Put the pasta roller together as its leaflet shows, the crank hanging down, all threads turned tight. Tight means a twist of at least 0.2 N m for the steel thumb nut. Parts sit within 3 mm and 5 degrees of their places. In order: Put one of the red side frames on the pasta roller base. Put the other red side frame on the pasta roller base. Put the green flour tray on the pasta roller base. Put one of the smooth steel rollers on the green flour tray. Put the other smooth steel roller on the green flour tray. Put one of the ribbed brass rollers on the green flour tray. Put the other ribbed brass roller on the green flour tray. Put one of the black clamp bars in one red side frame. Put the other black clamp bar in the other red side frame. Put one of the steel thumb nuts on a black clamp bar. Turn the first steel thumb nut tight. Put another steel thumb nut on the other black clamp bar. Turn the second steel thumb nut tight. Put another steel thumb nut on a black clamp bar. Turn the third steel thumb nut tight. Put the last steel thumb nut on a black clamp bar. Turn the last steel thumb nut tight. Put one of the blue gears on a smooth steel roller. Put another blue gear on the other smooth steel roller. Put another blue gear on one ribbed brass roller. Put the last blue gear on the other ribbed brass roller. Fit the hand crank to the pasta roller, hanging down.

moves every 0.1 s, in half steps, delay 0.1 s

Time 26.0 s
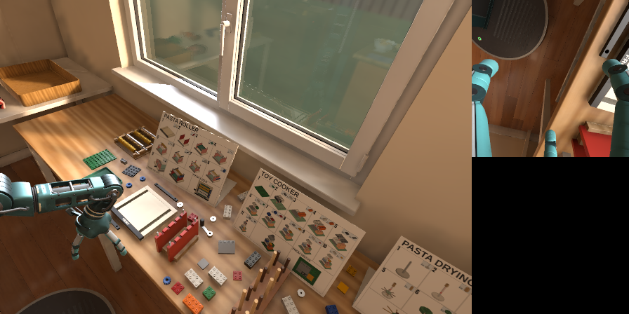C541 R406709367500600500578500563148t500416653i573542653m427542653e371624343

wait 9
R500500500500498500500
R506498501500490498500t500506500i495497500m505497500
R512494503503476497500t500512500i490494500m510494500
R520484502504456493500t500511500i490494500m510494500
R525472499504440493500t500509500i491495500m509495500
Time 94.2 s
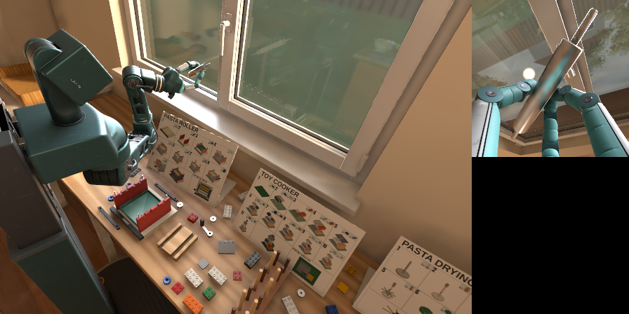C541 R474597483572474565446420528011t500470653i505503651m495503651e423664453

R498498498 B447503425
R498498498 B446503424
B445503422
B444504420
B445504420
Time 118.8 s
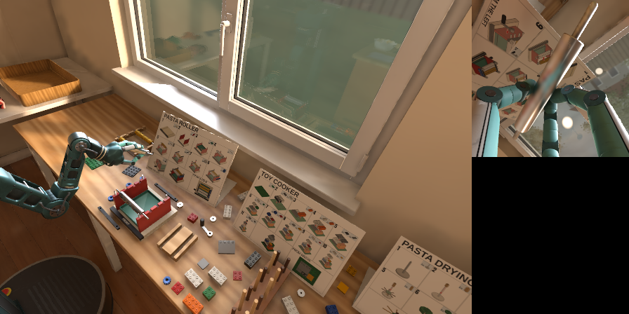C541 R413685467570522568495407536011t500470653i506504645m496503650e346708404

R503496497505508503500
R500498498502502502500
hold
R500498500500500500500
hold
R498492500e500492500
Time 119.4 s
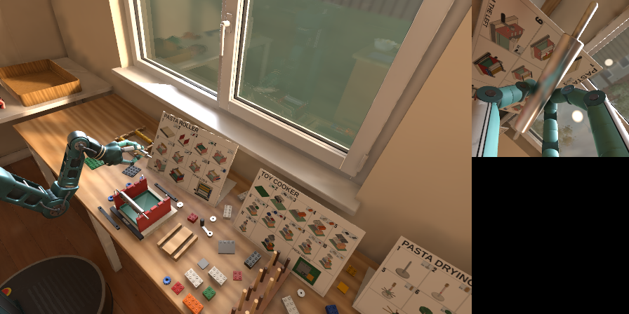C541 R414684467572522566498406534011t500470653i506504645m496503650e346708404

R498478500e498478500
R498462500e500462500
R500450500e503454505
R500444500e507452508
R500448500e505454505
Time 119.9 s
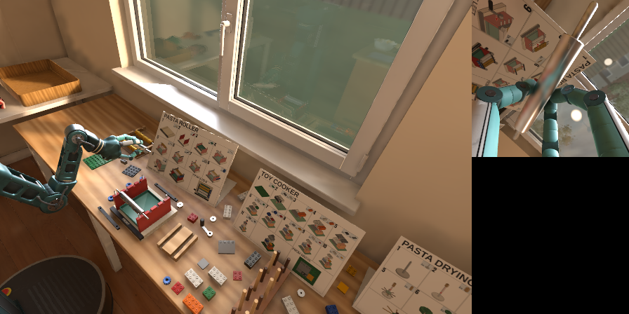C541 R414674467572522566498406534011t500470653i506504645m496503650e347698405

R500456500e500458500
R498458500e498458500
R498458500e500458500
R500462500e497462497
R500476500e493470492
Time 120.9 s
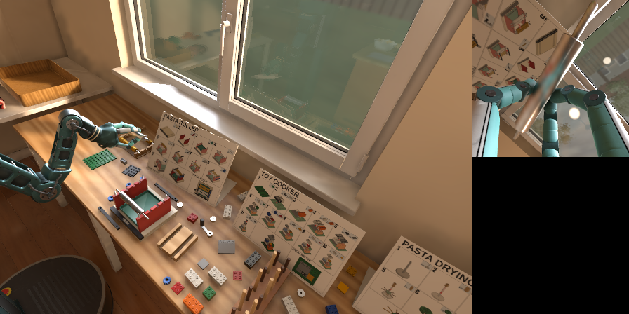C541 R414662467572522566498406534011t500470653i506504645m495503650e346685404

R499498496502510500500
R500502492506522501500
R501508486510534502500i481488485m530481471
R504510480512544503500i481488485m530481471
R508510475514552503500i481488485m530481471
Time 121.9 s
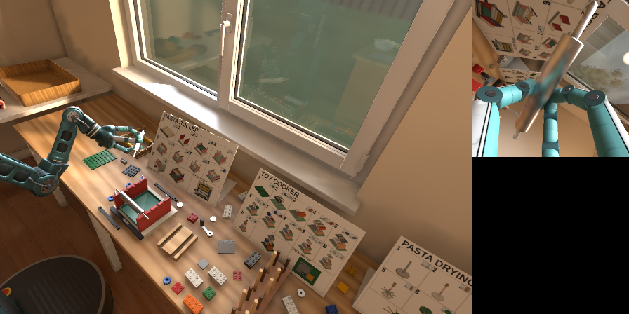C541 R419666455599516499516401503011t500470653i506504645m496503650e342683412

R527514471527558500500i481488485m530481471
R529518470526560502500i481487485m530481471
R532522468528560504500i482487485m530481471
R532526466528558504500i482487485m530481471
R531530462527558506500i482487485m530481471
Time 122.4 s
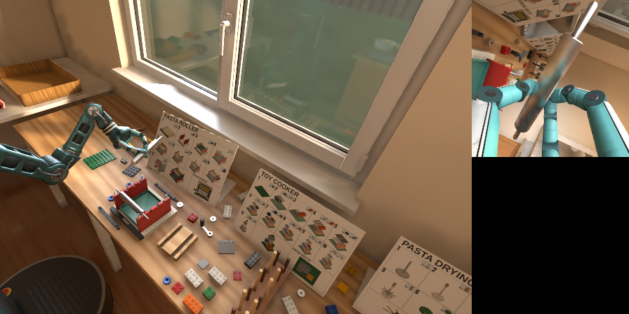C541 R426671446587522456511404474011t500470653i506503645m496503650e348678419

R528532459527558508500i482487485m530481471
R526534457526558510500i482487485m530481471
R523534454526558510500i482487485m530481471
R519534451525558510500i482487485m530481471
R513534452524560511500i482487485m530481471
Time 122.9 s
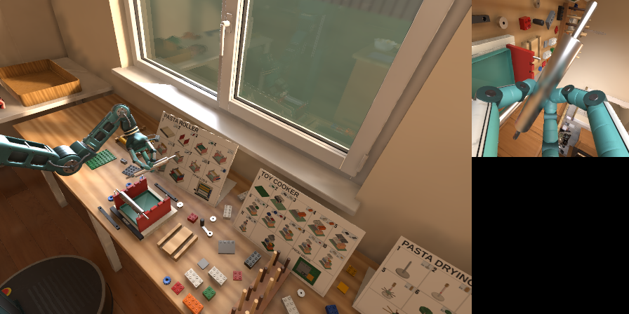C541 R432681434550542424496414449011t500470653i506503645m496503650e361669423

R509532451522560513500i482487485m530481471
R505530450519560515500i482487484m530481471
R501528449517560516500i482487484m530481471
R497524450515558516500i482487484m530481471
R492518451513558515500i482487485m530481471
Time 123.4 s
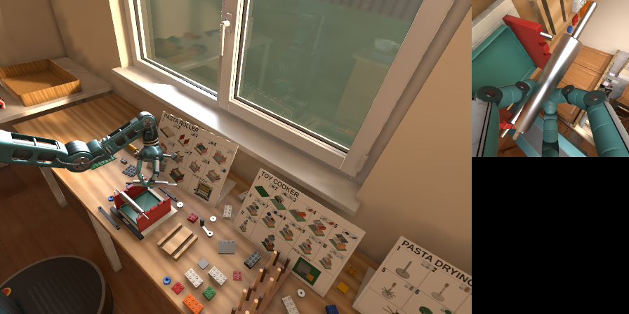C541 R432691420497559420476421443011t500470653i506503645m496503650e377659419

R490516453511556515500i482487485m529481471
R488512461509548514500i482487485m529481472
R487508468507540514500i482487485m529481472
R490506479504528509500i482487484m529481471
R496504491503520505500i482487484m529481471
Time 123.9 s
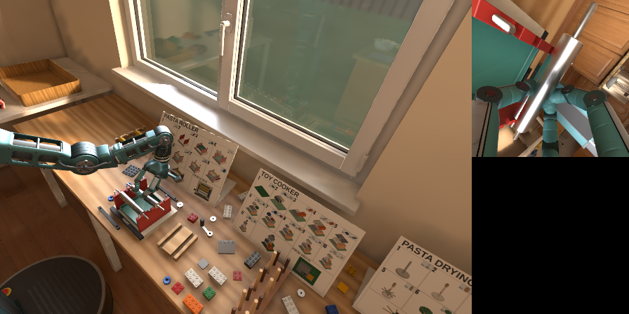C541 R428695409453562437462421451011t500470653i506503645m495503650e389651408

R498502498i482487485m529481472
Ri482487485m529481472
Ri482487485m529481472
Ri482487484m529481471
Ri482487484m529481471
R500488500i482487485m529481472e500488500
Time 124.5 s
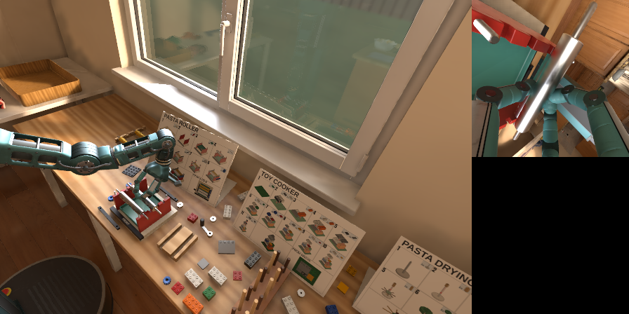C541 R428696409450562439461421453011t500470653i506503645m495503650e390650408

R500474500i482487485m529481472e502472500
R500462500i482487485m529481472e502462500
R498464500i482487484m529481471e500466500
R500478500i482487484m529481471e500478500
R500492500i482487485m529480472
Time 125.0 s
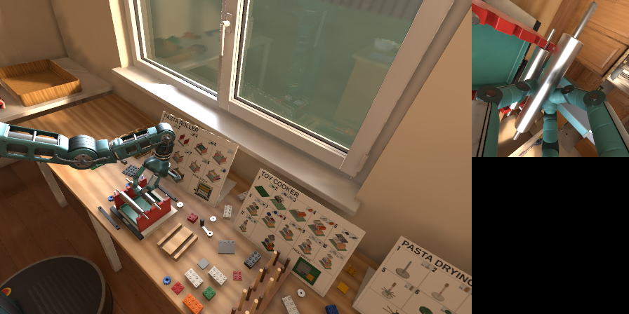C541 R428688409450562439461421452011t500470653i506503645m495503650e390643408

Ri482487485m529480472
Ri482487485m529480472
Ri482487484m529480471
Ri482487484m529480471
Ri482486485m529480472
Ri482486485m529480472
R500500500i482486485m529480472
R498504500i482486484m529480471
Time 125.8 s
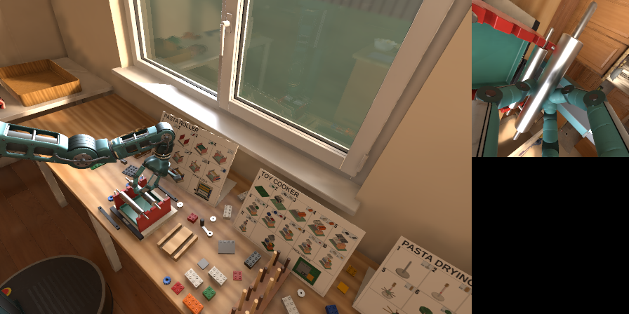C541 R428688409450562439461421453011t500470653i506503645m495503650e390643408

R498506500498500498500i482486484m529480471
R498508500i482486484m529480471
R496510499498498498500i482486484m529480471
R496512499i482486484m529480471
R496512499498498498500i482486484m529480471
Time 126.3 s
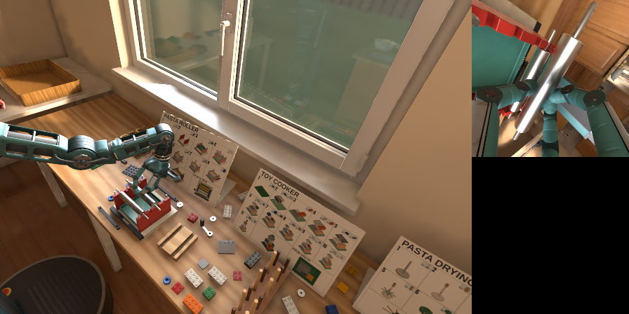C541 R427691409451562438460421453011t500470653i506503645m496503650e389645408

R497512497497498497500i482486484m529480471
R497514497i482486484m529480471
R498512500498500498500i482486484m529480471
R498510500i482486484m529480471
R498506500i482486484m529480471
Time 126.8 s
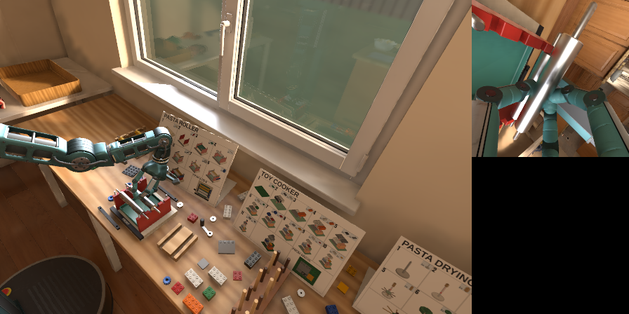C541 R427695408453561437459421454011t500470653i506503645m496503650e387647408

R500504500i482486484m529480471
R500502500i482486484m529480471
R500502500i482486484m529480471
R500500500i482486484m529480472
Ri482486484m529480472
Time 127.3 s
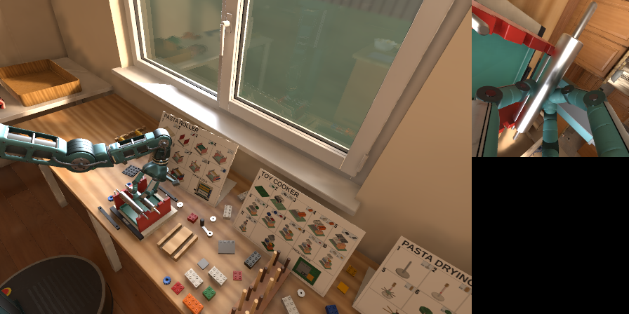C541 R427696408453561437459421454011t500470653i506503645m496503650e387647408

Ri482486484m529480472
Ri482486484m529480472
R495498505496498501500i482486484m529480472
R484498515493498503500i482486484m529480472
R477500522490498506500i482486484m529480472
R474502523490500508500i482486484m529480472
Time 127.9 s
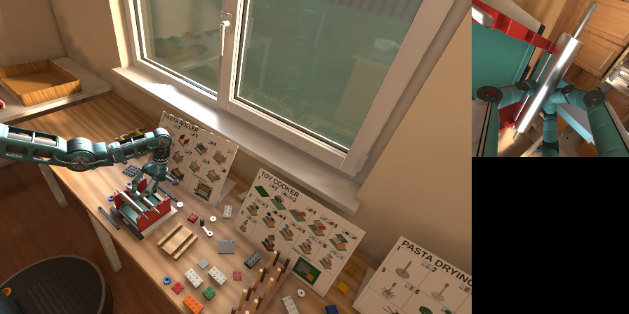C541 R425696409453559435460420456011t500470653i506503645m495503650e386647409

R482504518490500506500i482486484m529480472
R489510512i482486484m529480472
R495510505i482486484m528480472
Ri482486484m528480472
Ri482486484m528480472
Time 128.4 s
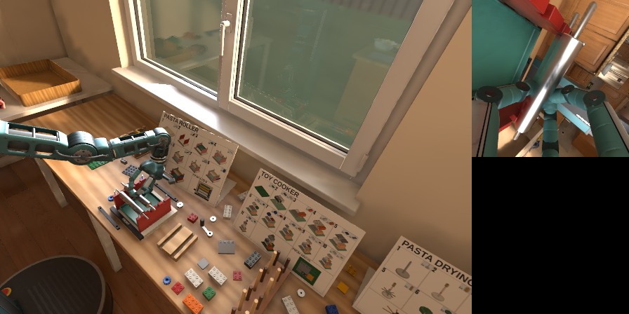C541 R421698413451553431464415461011t500470653i506503645m495503650e386644413

Ri482486484m528480472
Ri482486484m528480472
R500500500i482486484m528480472
R500502500i482486484m528480472
R500506500502502502500i482486484m528480472
R500508500i482486484m528480472
R500508500500500500500i482486484m528480472
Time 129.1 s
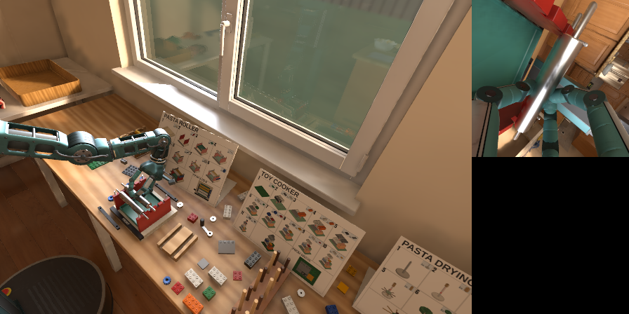C541 R421699413450553432464415461011t500470653i506503645m495503650e387643413

R500508500i482486484m528480472
R500508502i482486484m528480472
R500508500i482486484m528480472
R500510500i482486484m528480472
R502510500i482486484m528480472
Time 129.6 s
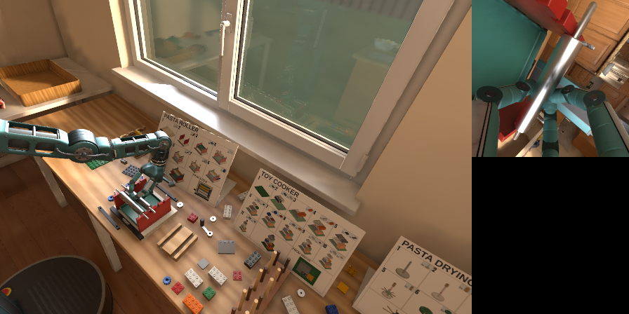C541 R421702413450553431464415461011t500470653i506503645m495503650e387642414

R500508500i482486484m528480472
Rm531482471
hold
hold
R502500500500500500500
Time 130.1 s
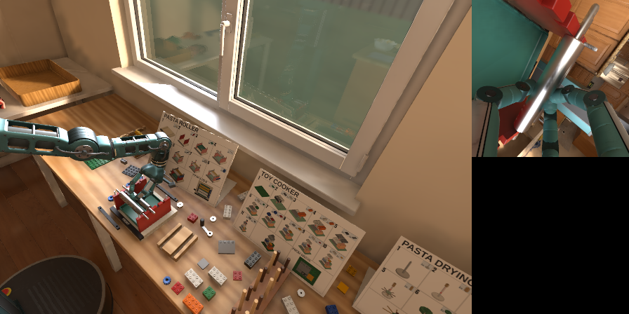C541 R421702413450553431464415461011t500470653i506503645m496503650e388640414

hold
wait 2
R500500500500500500500
hold
hold
Ri481489484
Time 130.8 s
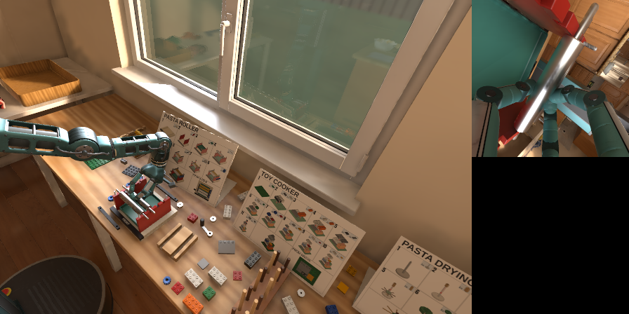C541 R421702413450552431464415462011t500470653i506503645m496503650e388640414

R500498500i482490484m530483471
hold
Rm529483471
hold
R500500500t500527487i486492488m524486478
Rt500511497i496498496m509495494
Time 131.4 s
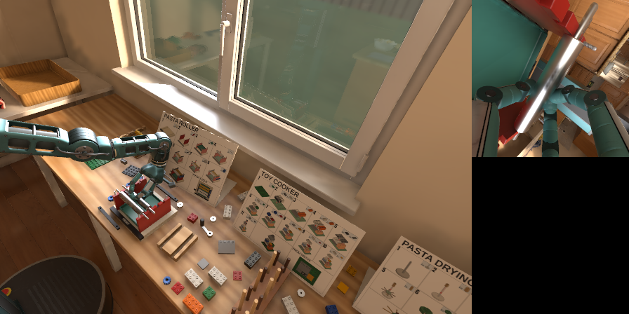C541 R421702413450552431464415462012t500470653i506504645m496503650e388641414

Rt500499500i503502500m497501501
Rt500499500i504502500m496502501
Rt500499499i504502500
Rt500500499m497502500
Rt500498499i506503502m493504501
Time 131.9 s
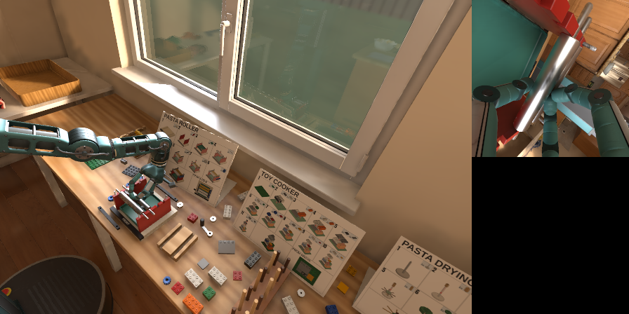C541 R421702413450552431464415462020t500465653i510506644m493504650e388641414

R500500500t500494499i513508506m482510502
Rt500494499i515509506m480512502
Rt500496499i513507505m481511501
Rt500501500i508504503m490506501
R502502502502500498500t500504500m497502500
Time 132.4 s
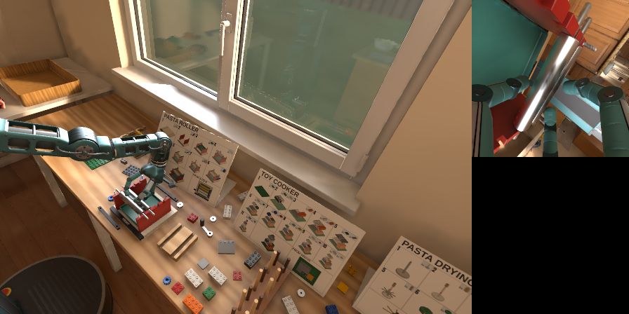C541 R421702413450552431464415462052t500459652i526515651m472516652e388640414

R501504504505498497500t500505500
R503504505507498495500t500505500m502499500
R505500507510498494500t500505500
R506494510512500492500
R508490510512500490500
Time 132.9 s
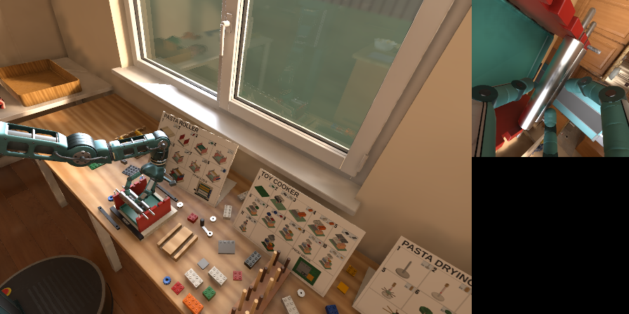C541 R422703415453560435460420455049t500467652i528516652m472516652e385647412

R510486512515498489500
R511484515515498489500
R511478515510496492500
R507472516505490497500
R502462527505464497500
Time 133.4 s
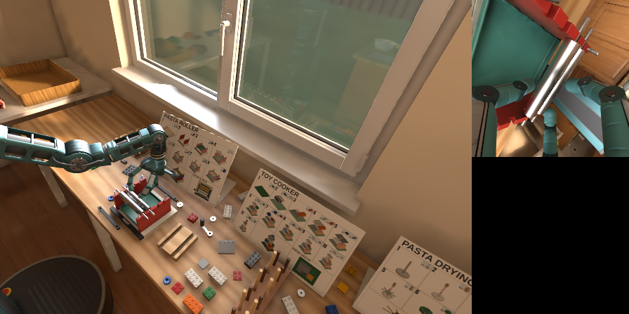C541 R425698419461570440456429445048t500467652i528516652m472516652e383651411

R498458538507436495500
R498464555513418488500
R506470567516412481500
R512472576519408478500
R511468580519408478500
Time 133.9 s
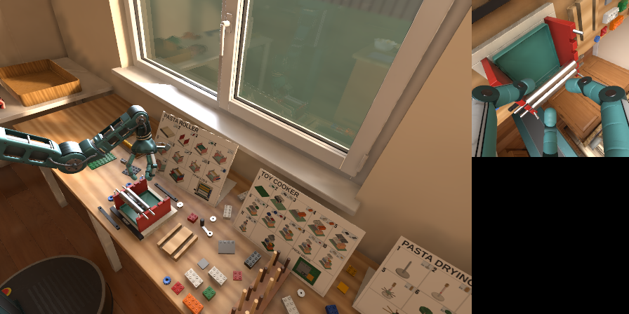C541 R428688435518579442500441419048t500467652i528516652m472516652e371659416

R508464584517408477500
R506458585515408477500
R505452589514406474500
R502448591512406474500
R502446591506408471500
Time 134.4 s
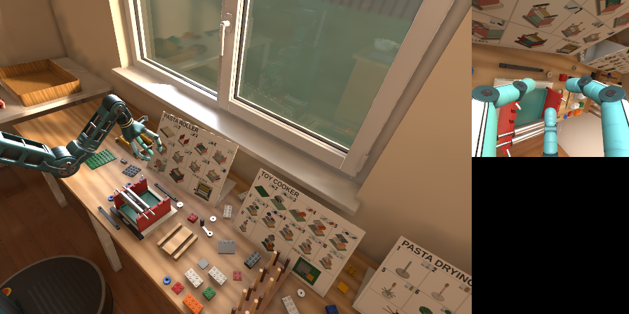C541 R430678457564575487550446432048t500467652i528516652m472516652e364664416

R505446589503410468500
R505448587494410464500
R507452581487412458500
R506464573477414456500
R506476565469418454500
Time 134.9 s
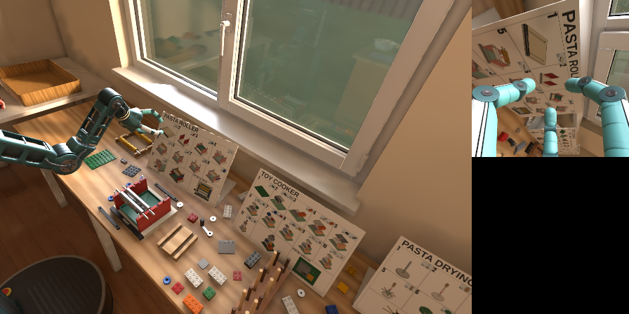C541 R432663484570552549561421495048t500467652i528516652m472516652e366661419

R504488556461422454500
R498500547452424457500
R490514537445424461500
R482524527442426467500
R471530520440426474500
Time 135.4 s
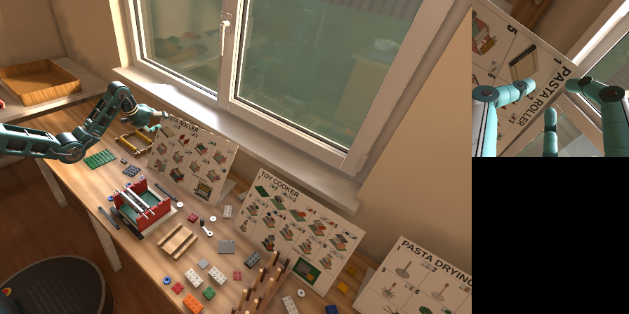C541 R430664496545557569509421560048t500467652i528516652m472516652e368653426

R462536514436426482500
R449538509437424488500
R437538507438424494500
R426536502438424503500
R415534497441422507500
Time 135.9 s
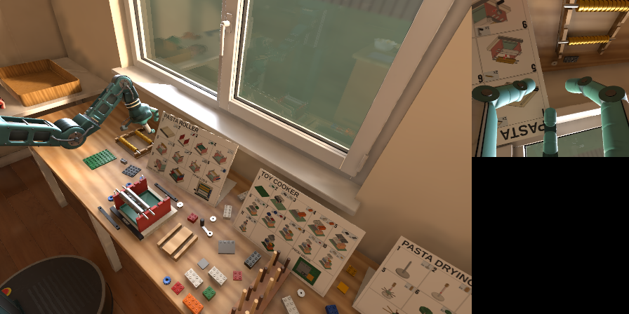C541 R416674498512586549454461580048t500467652i528516652m472516652e366646434

R411528495446422511500
R411526495452422512500
R431522505466424507500
R454520521482424498500
R469524536493416492500
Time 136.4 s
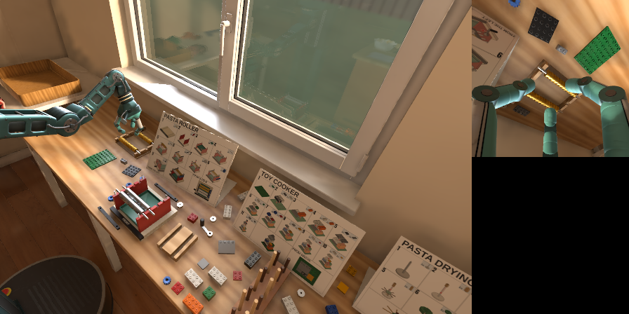C541 R394682497486599507410484540048t500467652i528516652m472516652e358640443

R474532543498408489500
R478544544501406488500
R480552545505406489500
R482564537506414489500
R485570530508426492500
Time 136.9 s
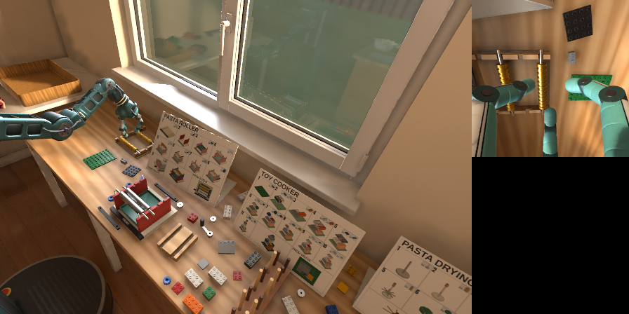C541 R387695509497600497413495451048t500467652i528516652m472516652e350648442

R490570518507446495500
R496562509507466497500
R500538502504482499500
R500514500
hold
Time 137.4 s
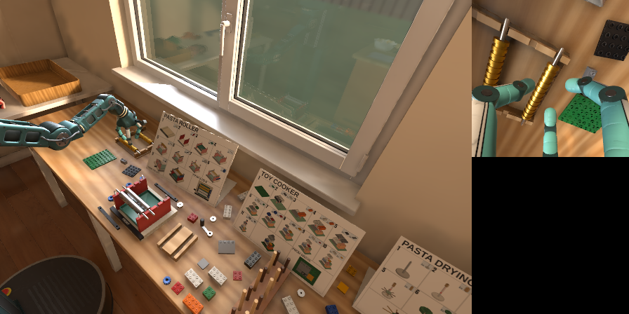C541 R386707512500600499432500427048t500467652i528516652m472516652e349653438

hold
B500500503
B500500513
B499500523
B499500522
B500500511
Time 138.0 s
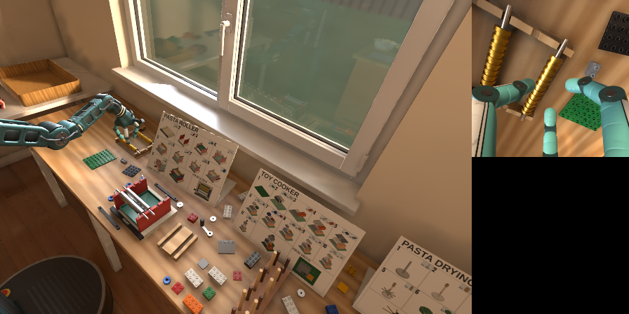C541 R381707514500600500434500425048t500467652i528516652m472516652e346654439

hold
hold
hold
hold
hold
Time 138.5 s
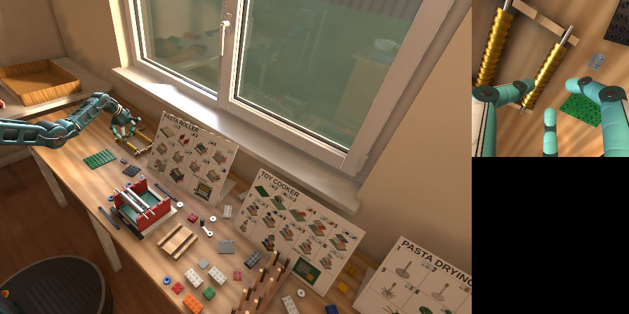C541 R378707515500600500435500424048t500467652i528516652m472516652e344654440

R497516505t500497500i503502500m497502500
R494532509
R494542509
R494546507500498498500
R497542503
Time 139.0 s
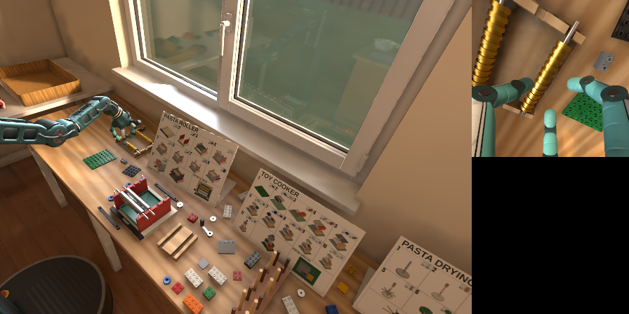C541 R377715517500600500435500424054t500465652i531518652m469518652e344652442

R500536502
R500526500
R500518500
R500510500
hold
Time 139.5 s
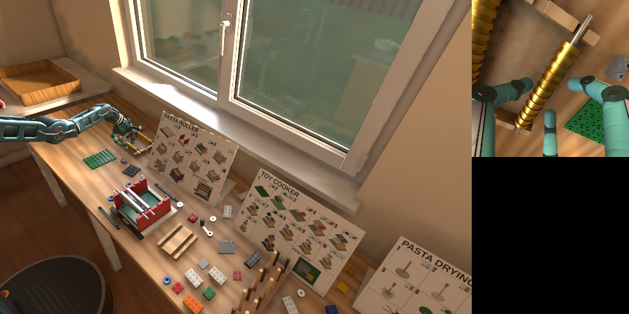C541 R377722517500600500436500423055t500464652i531518652m469518652e344650443

hold
Rt500502500i498499500m502499500
Rt500504500i496498500m504498500
hold
Rt500504500i497498500m504498500
Rt500501500i497498500m504498500
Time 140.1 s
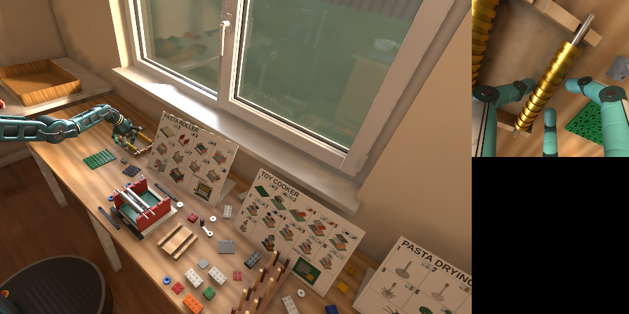C541 R377722517500600500436500423047t500468652i527516652m473516652e344650443

Rt500499500i497498500m504498500
Ri497498500m504498500
Ri497498500m504498500
Ri497498500m504498500
Ri497498500m504498500
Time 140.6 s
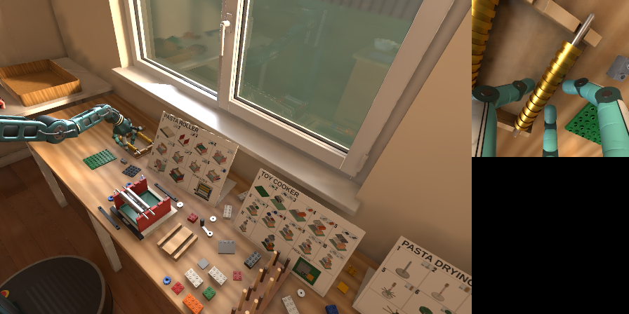C541 R377722517500600500436500423040t500467652i523513652m478513652e344650443

Ri497498500m504498500
Ri497498500m504498500
Ri497498500m504498500
Ri497498500m504498500
Ri497498500m504498500
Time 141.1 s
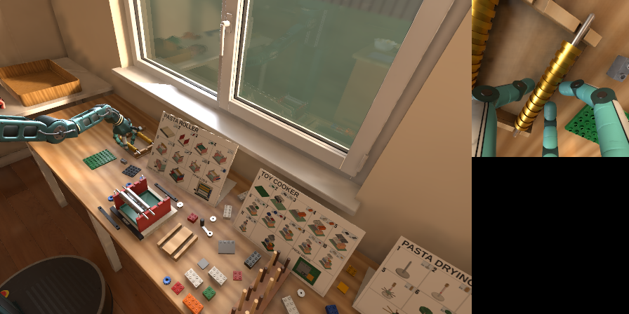C541 R377722517500600500436500423033t500467652i519511652m483510652e344650443

Ri497498500m504498500
Ri497498500m504498500
Ri497498500m504497500
Ri497498500m505497500
Ri496498500m500500499
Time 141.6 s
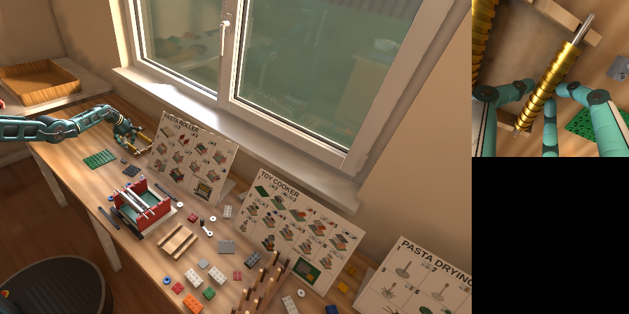C541 R377722517500600500436500423026t500467652i515509652m488507653e344650443

hold
Ri496498500
Ri496498500
Ri496498500
Ri496497500
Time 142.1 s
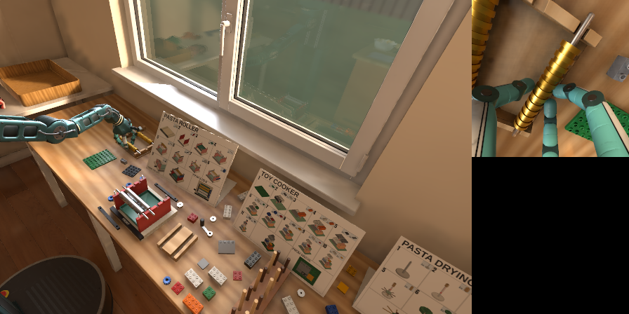C541 R377722517500600500436500423023t500466652i510506653m487507652e344650443

Ri495497500m499500501
Ri495497499
Rt500506498i492496495m506497497
Rt500518494i479488484m520488487
Rt500529488i469482472m531482475
